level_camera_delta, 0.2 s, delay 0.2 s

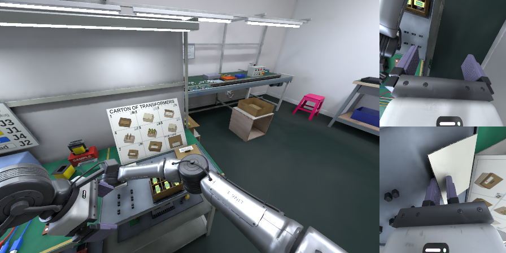R -340 577 392, -22 85 49, -35 -53 77, 17. L -217 357 154, 33 91 25, 49 6 -87, 94. Base. Camera 610, 0 55 83, 100 0 0

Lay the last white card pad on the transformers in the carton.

R499492501505500502497 L500500500 B500500500
